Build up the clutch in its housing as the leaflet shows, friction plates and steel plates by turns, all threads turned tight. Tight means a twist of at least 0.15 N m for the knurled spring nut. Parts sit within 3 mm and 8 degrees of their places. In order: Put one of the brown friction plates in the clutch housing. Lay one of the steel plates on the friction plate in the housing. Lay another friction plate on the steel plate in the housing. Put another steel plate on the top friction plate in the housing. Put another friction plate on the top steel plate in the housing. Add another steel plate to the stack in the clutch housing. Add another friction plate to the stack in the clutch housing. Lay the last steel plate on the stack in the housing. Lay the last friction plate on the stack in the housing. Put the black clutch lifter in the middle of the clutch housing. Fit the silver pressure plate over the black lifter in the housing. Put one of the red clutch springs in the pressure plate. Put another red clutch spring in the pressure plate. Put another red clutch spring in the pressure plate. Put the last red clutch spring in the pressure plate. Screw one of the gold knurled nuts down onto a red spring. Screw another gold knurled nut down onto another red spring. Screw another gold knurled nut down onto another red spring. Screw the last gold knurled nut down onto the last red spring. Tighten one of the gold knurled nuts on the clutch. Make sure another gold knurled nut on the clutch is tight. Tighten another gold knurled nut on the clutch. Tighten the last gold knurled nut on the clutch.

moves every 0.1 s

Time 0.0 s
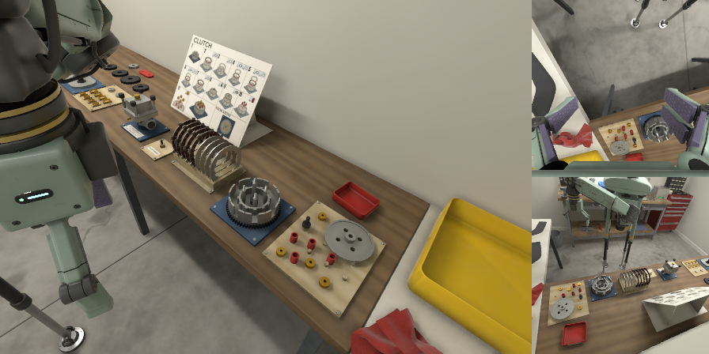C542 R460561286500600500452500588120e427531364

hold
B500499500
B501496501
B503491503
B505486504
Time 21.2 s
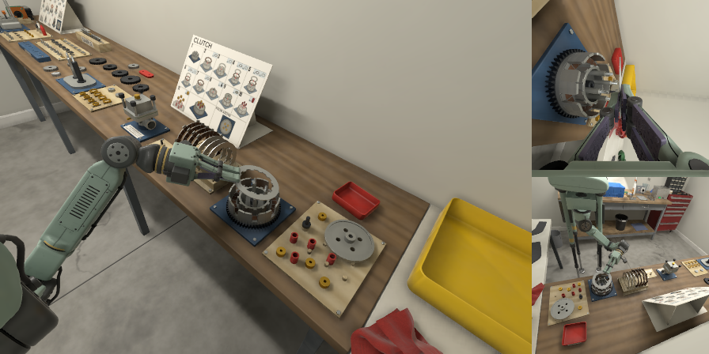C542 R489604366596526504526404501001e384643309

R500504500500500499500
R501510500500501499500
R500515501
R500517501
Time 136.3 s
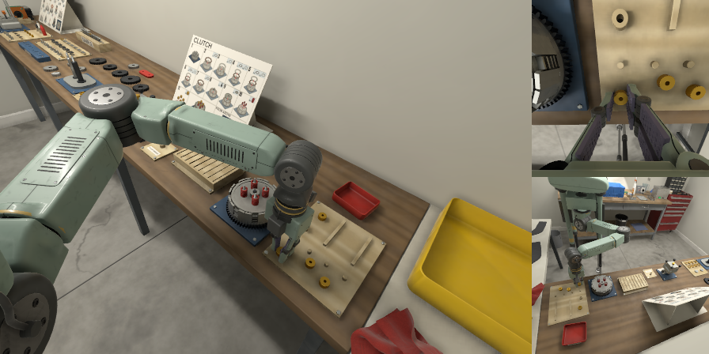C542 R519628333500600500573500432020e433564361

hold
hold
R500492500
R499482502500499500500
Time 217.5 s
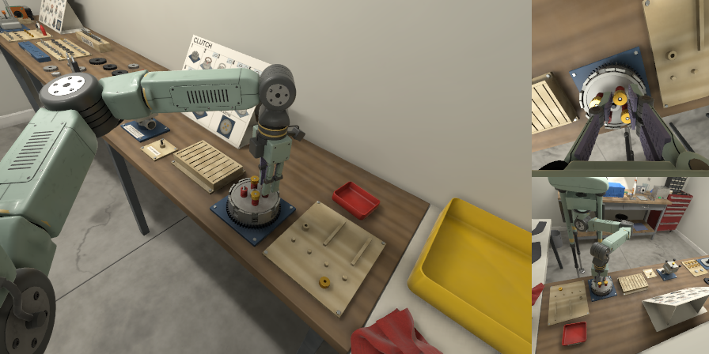C542 R510609368500600500557500418025e420559359

R500500500500439500500e498491498
R500501500500438500500
R500500500500438500500
R500500499500439500500
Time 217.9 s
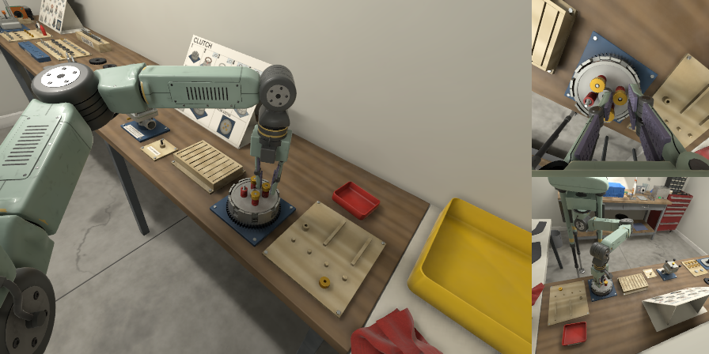C542 R510609368500600500600500494025e420554358

R500500499500439499500
R500500500500438499500e499489497
R500500500499443500500
R501500500499463500500
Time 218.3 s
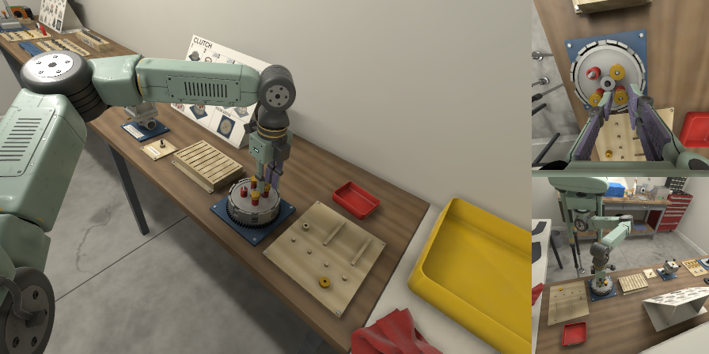C542 R510609367500600500569500572025e420549357

R500500500500486500500
hold
R500499500500500500500
R500500500500504500491
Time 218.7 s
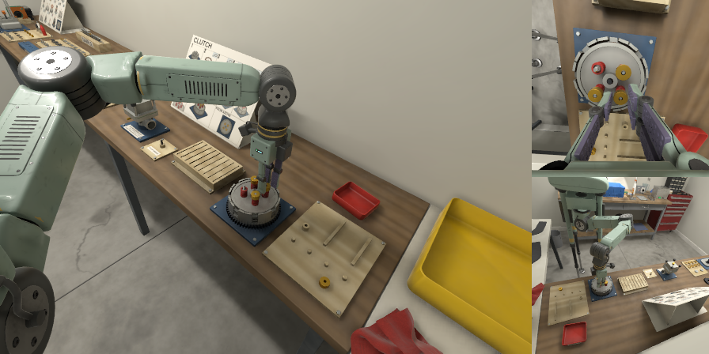C542 R510609367500600500560500580025e420548357

R500500499500524500500
R500500499500547500500
R500500500500559500500
R500500500500562500500
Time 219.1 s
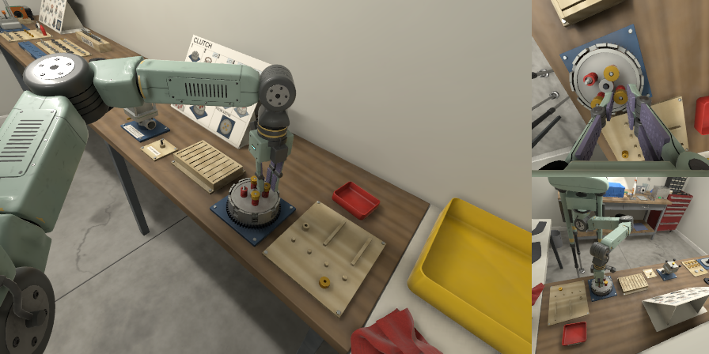C542 R510609367500600500597500526020e420553358

R500500500500562500500e501516504
R501500500500561500500
R501500500500562500500
R501500500500561499500
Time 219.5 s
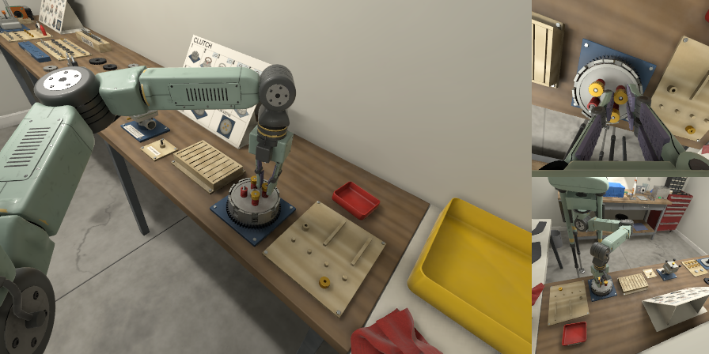C542 R509609367500600500587500450020e420558359

R501500500500562499500
R501500500500554499510
R501500500500513500505
R501500499500467500500
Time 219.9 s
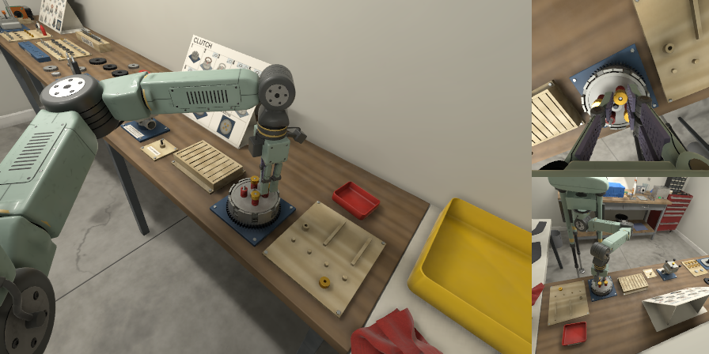C542 R510609367500600500542500409024e420560359

R500500500500443500500e500494499
R499500500500438500500
R500500500499438500500
R500500499499438500500
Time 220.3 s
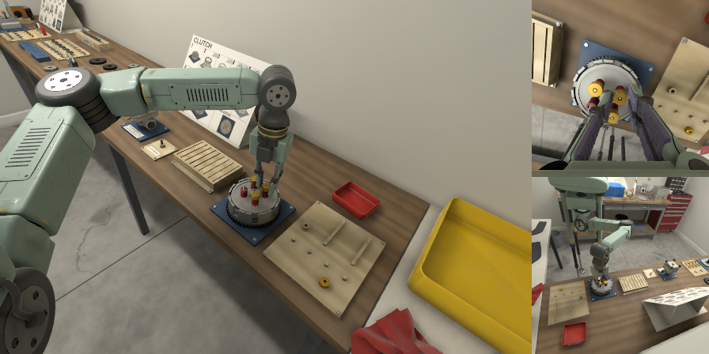C542 R510609367500600499598500482025e420556359

R500499500500439500500
R500500500500438500500
R500500500500438500500
R500500499500446500491
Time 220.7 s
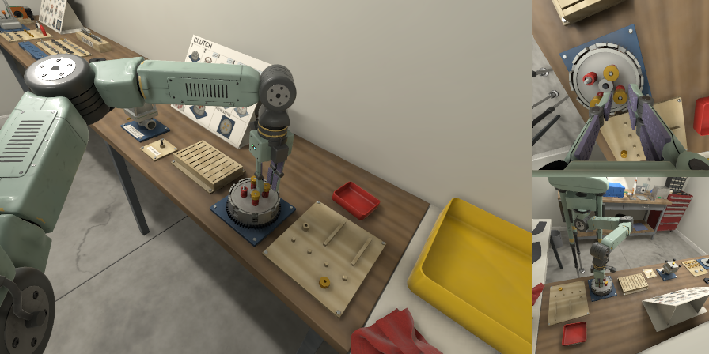C542 R510609367500600500582500558025e420551357

R500499500500489500500
R500500500500533500500
R500500500500557500500e500518505
R500500500500562500500
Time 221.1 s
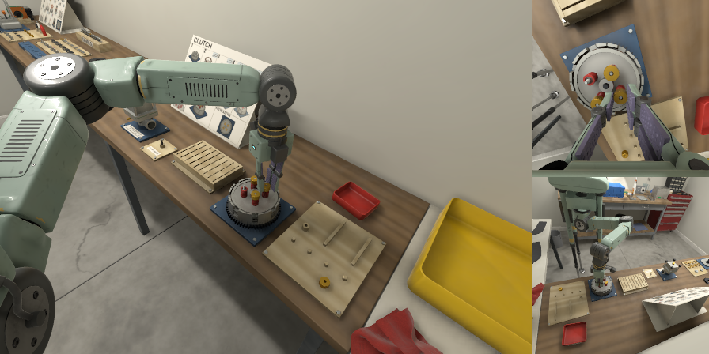C542 R510609367500600500597500526020e420554358

R500500500500562500500
R501500501500562499500
R501500501500563499500
R501500501500561499500
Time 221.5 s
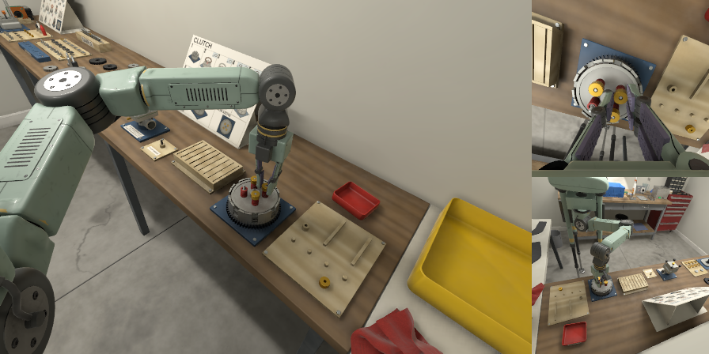C542 R509609367500600499586500450020e420558359

R501500500501561499500
R502500500501554499510
R502500500500512500505
R501500500499467500500
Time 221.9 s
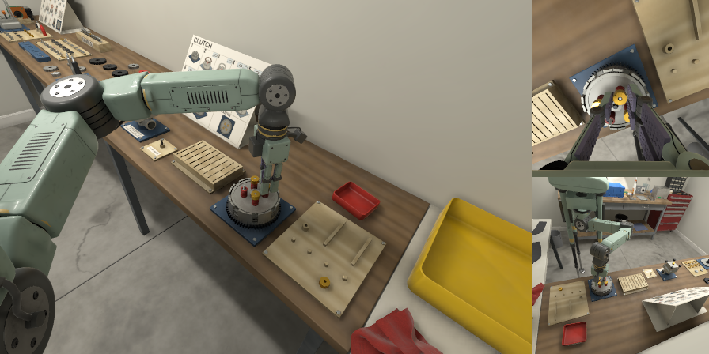C542 R510609367500600500542500409025e421560360

R499500500500443500500e498492498
R499500500500439500500
R500500499500439500500
R500500500500439500500
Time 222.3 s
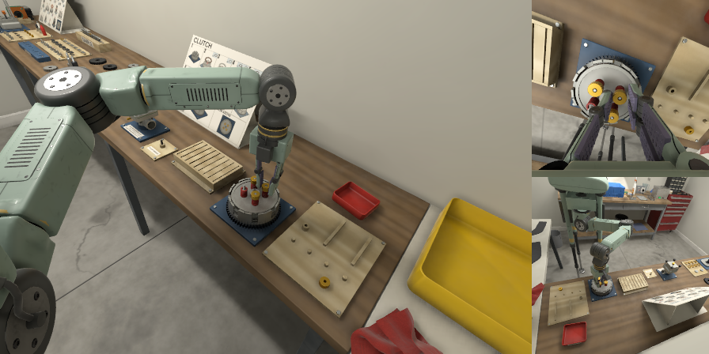C542 R510609367500600500596500471025e420556359

R500500499500438500500
R500500499499439500500e499491498
R500500500500439500500
R500500500500447500491
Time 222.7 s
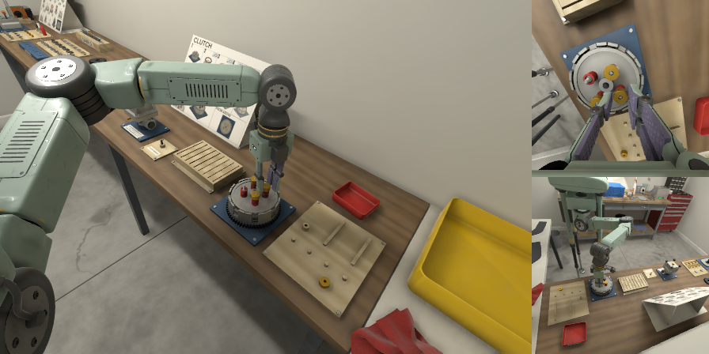C542 R510609367500600500582500558025e420551357

R500500500500489500500
R500500500500533500500
R500500500500556500500
R501500500500561500500
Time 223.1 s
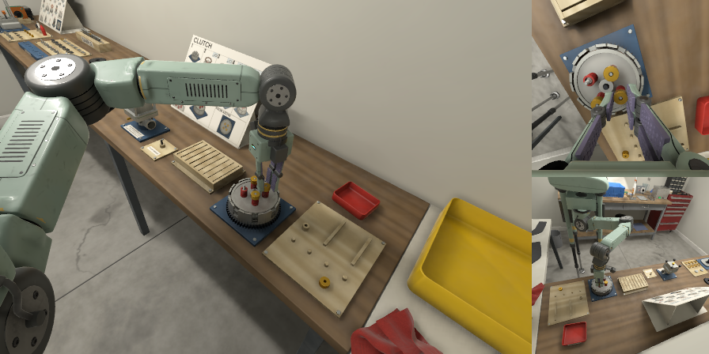C542 R510609367500600500597500525020e420554358

R501500500500562500500
R501500500500561499500e501517504
R501500500500562499500
R501501500500561499500
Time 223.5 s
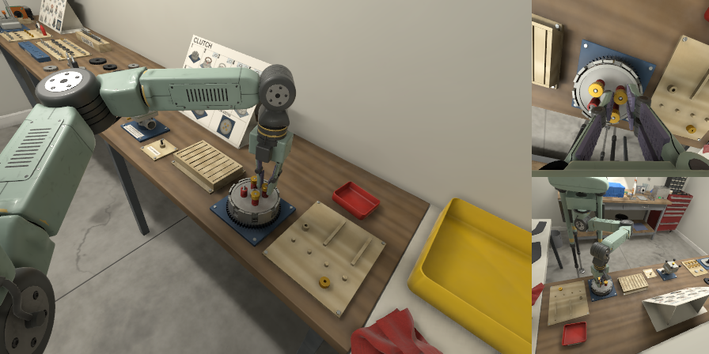C542 R510609367500600500586500449020e420558359

R501501500500560500500
R501500500500552500510
R501500500500511500505
R501500499500468499500
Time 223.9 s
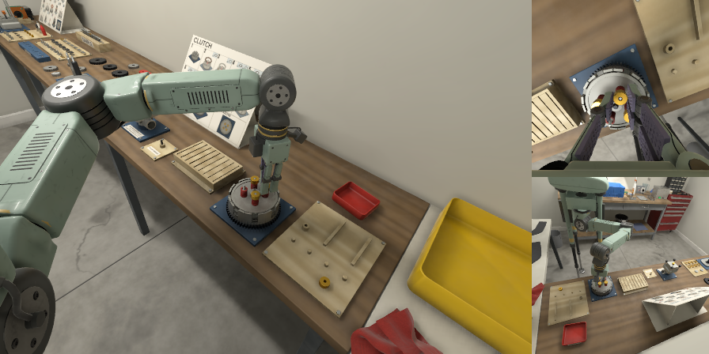C542 R510609368500600500542500409024e421561360

R500500499500444500500
R499500500500440500500
R500500500500439500500e499492498
R500500500499439500500
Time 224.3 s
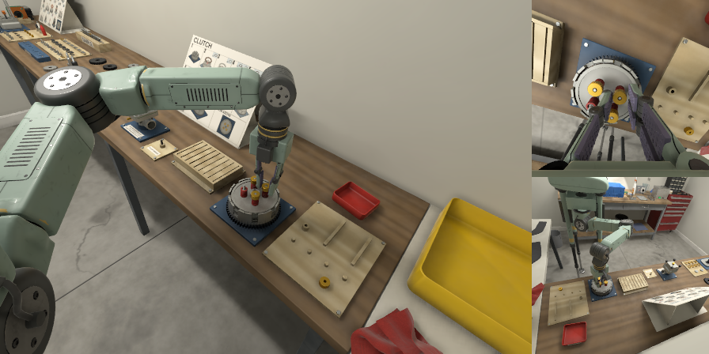C542 R510609367500600500596500473025e420557359

R500500500499439500500
R500500500500439500500
R500500499500438500500
R500500499500442500500
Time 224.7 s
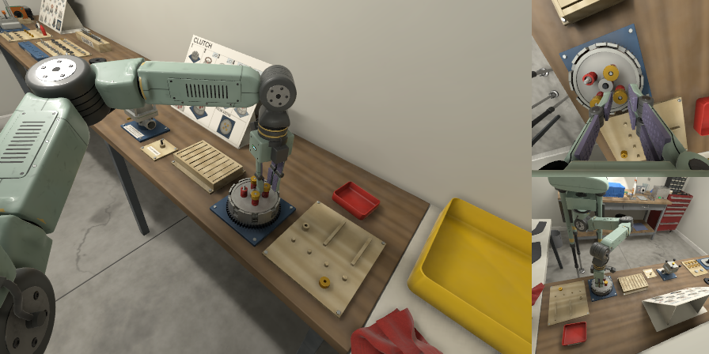C542 R510609367500600500582500558025e420551357

R500500500500464500500
R500500500500486500500
hold
hold
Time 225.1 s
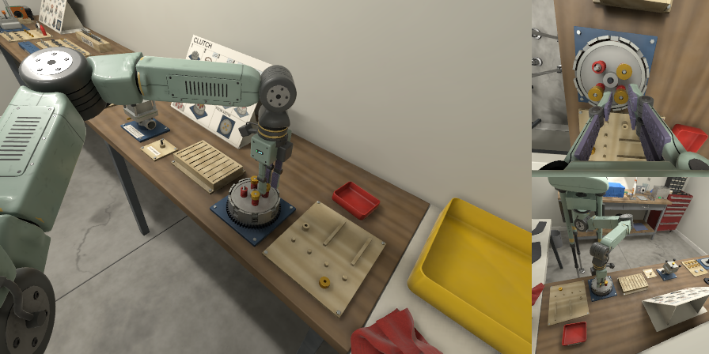C542 R510609367500600500559500581025e420549357

R500500501500525500491
R499499501500550500500e501516505
R499500501500560500500
R500500500500562500500
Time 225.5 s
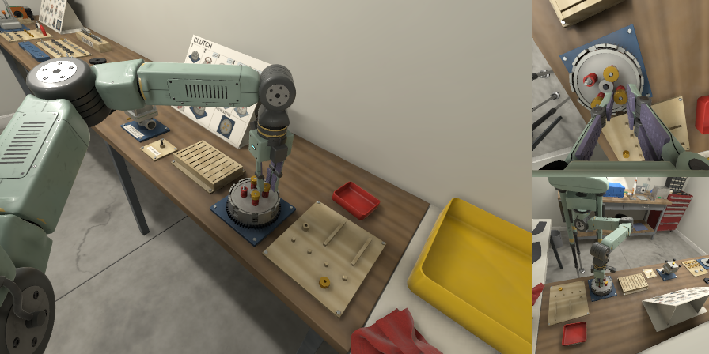C542 R510609367500600500593500535020e420554358

R500500500500561500500
R500500500500561500500
R500500500500561500500
R501500500500562500500
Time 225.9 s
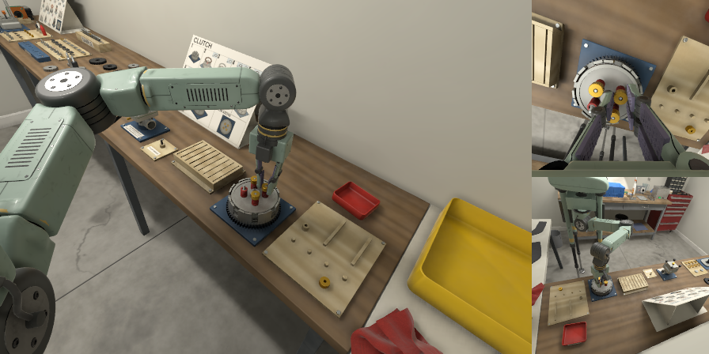C542 R510609368500600500580500440020e421559359

R501500500500562499500
R501500500500553499510
R500500500500512500505
R500500500500467500500
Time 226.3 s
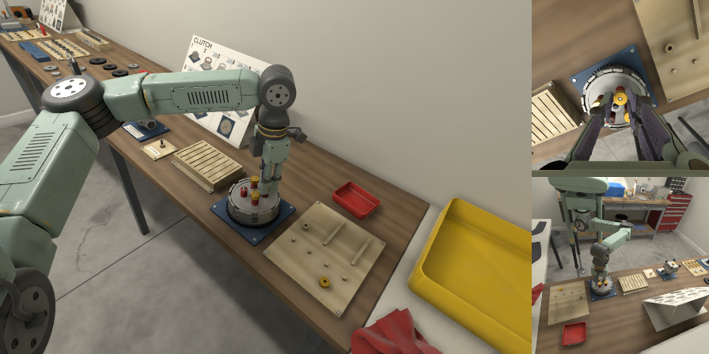C542 R510609368500600500542500409026e421561360

R500500500500443500500e499495499
R499500500500440500500
R500501500500439500500
R500500499500438500500
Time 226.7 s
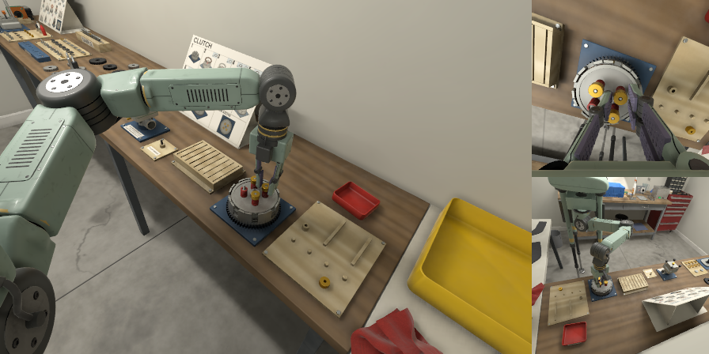C542 R510609368500600500596500471025e420557359

R500500499500438500500
R500500500500438500500
R500500500500439500500
R500499500500446500491
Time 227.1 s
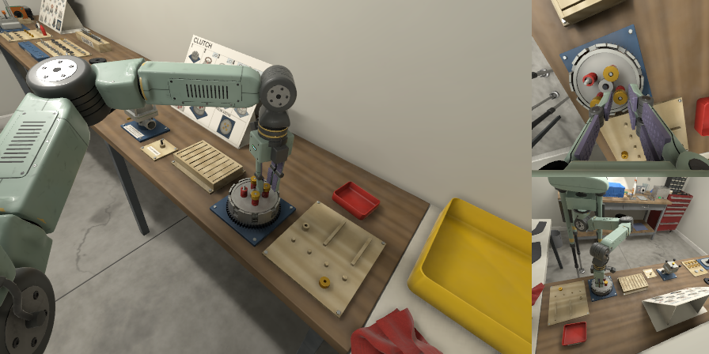C542 R510609367500600500582500557025e420551357

R500500500500488500500
R500500500500534499500
R500501500500557499500e498516504
R500501501500562500500
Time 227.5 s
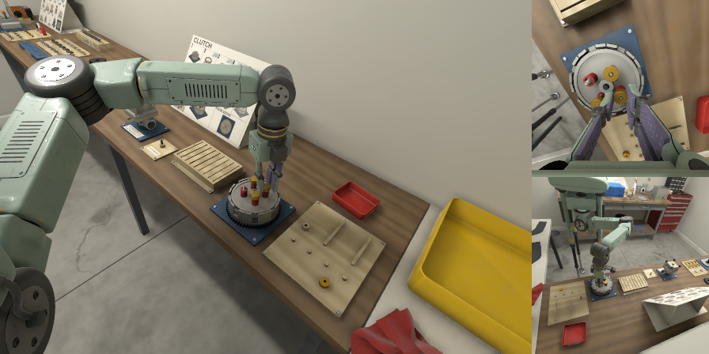C542 R509609367500600500594500535020e420553358

R501501501500561500500
R501501501500562500500
R501501501500560500500
R501501500500562500500
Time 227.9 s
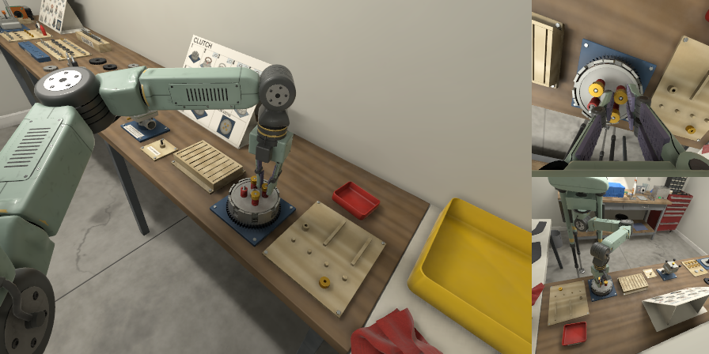C542 R509609368500600500587500450020e420558359

R501501500500562499500
R501501500500553499510e500511502
R501501500500513500505
R501500500500467500500
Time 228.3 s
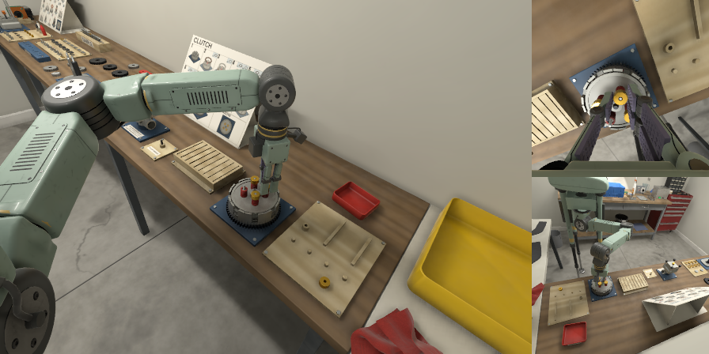C542 R510609368500600500541500409026e421561360

R500499500500443500500
R499500500500438500500e497492498
R500500499500438500500
R500500499500439500500
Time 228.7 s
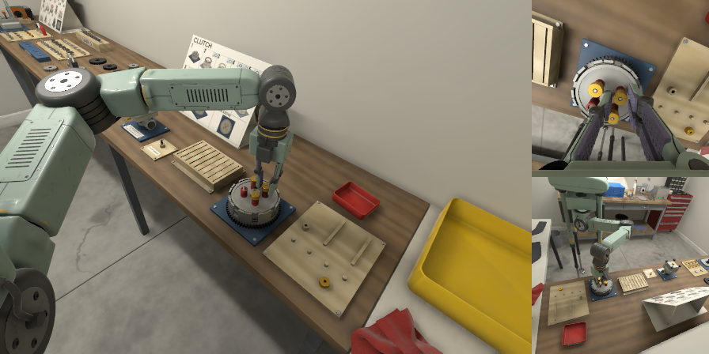C542 R510609367500600500598500482025e420556358

R500500500500439500500
R500500500500438500500e500491498
R500500500500439500500
R501500500500447500484
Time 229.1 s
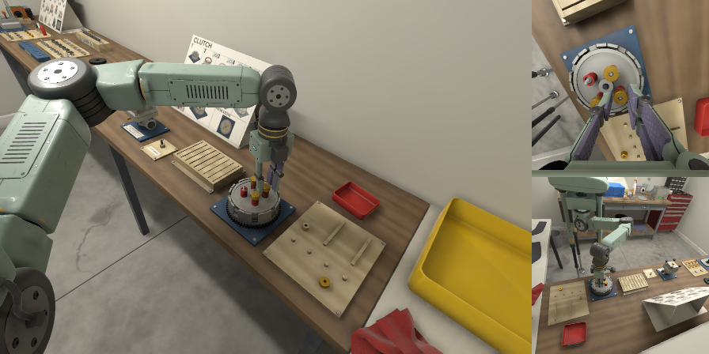C542 R510609367500600500582500557025e420552358

R500500500500489500500
R500500500500533499500
R500500500500556500500
R500500500500561500500
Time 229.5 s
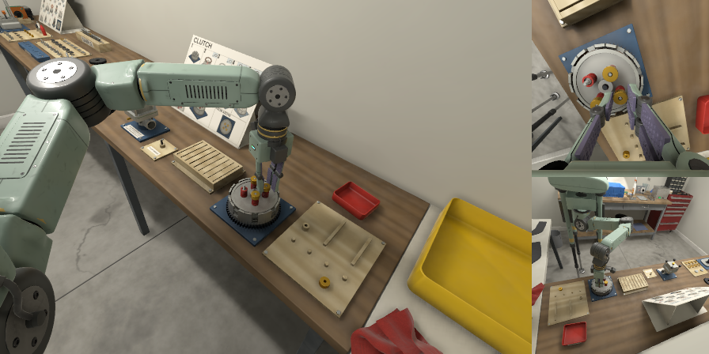C542 R510609367500600500597500524020e420555358

R501500501500560500500
R501500501500560500500
R501500501500561499500
R501500501500562499500
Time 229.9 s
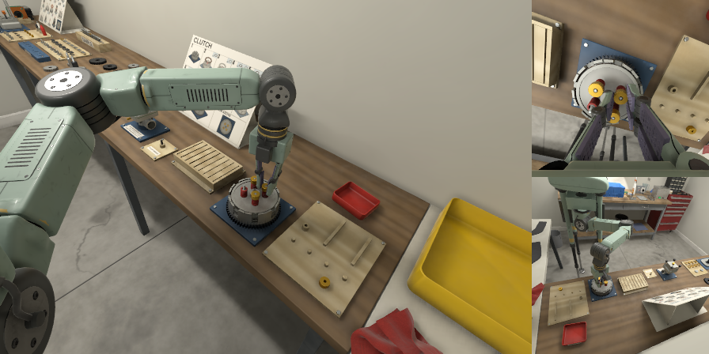C542 R509609367499600500581500441019e420559359

R502500501500562499500e503515503
R502500500500554499510
R502500500500511499505
R501500500500467500500
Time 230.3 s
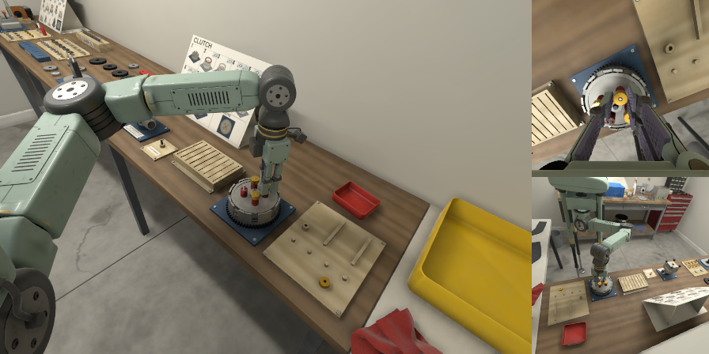C542 R510609368500600500542500409025e421562360

R500500500500443500500
R499500500500440500500
R499500499500439500500
R500500499500438500500
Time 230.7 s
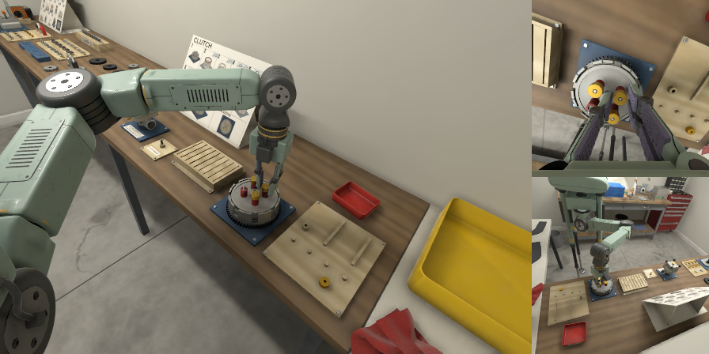C542 R510609367500600500596500471024e420557359

R500500500500438500500
R500500500500438500500e500491498
R500499500500439500500
R501500500500442500500
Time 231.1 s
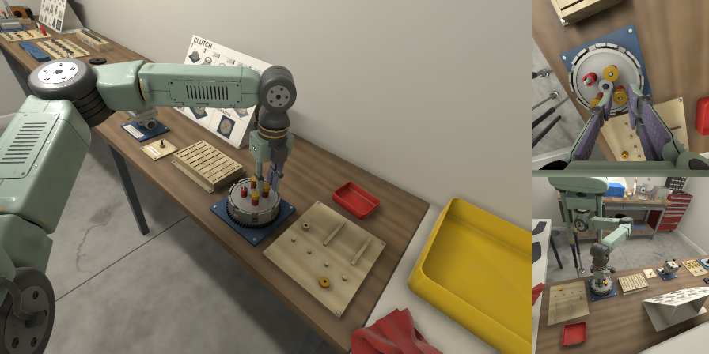C542 R510609367500600500582500557024e420553358

R500500500500463500500
R500500499500487500500
R500500500
hold
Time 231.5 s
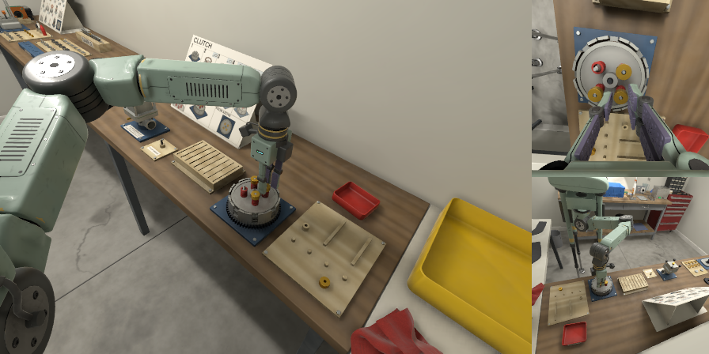C542 R510609367500600500559500580024e420550357

R500500500500504500485
R499500500500525499500
R499500500500547499500
R499500501500559500500
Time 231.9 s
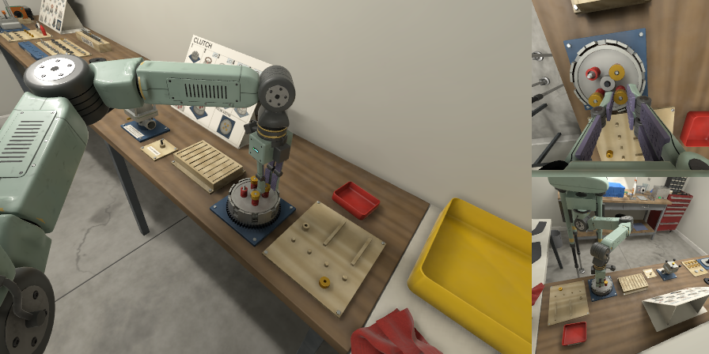C542 R510609367501600500583500556020e419552358

R500500501500561500500
R500500501501560500500
R500500501501560500500e501514503
R500500501500562500500
